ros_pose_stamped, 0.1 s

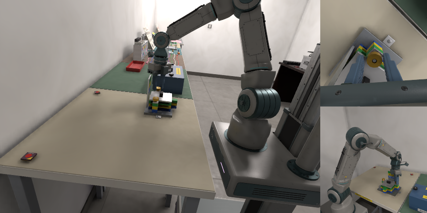R 441 -228 84, 0 0 -100, -71 -70 0, 34. Camera 403 645 393, 2 -90 -43, -99 -7 10
pose: {position: {x: 0.4413, y: -0.2276, z: 0.0839}, orientation: {x: -0.922, y: 0.386, z: 0.000, w: 0.001}}
gripper: {position: 0.0335}

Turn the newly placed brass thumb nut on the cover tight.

pose: {position: {x: 0.4401, y: -0.2285, z: 0.0839}, orientation: {x: -0.924, y: 0.384, z: 0.000, w: 0.001}}
gripper: {position: 0.0415}
